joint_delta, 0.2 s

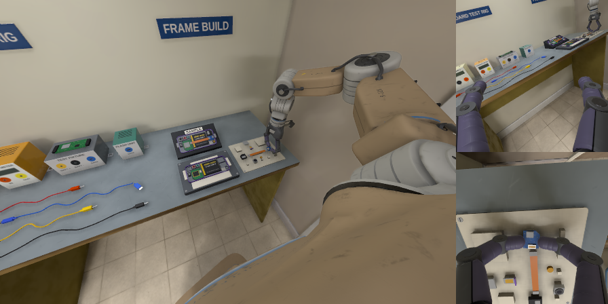R joints 107 62 -126 82 -69 10 -50, 375 -516 831, 0 -1 -100, -94 35 0, 16, tips 0 -17 130, 0 15 131. L joints 106 136 -115 94 -59 74 92, 171 483 980, 72 -70 -7, -69 -68 -25, 126, tips 0 75 146, 0 -74 147. Torso joints 463. Base. Head -37 45. Camera 86 -49 1334, 56 -42 -71, -60 -80 0

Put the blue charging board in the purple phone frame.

R507503501504492500500485t500503499i500495498 B500500500 E501500
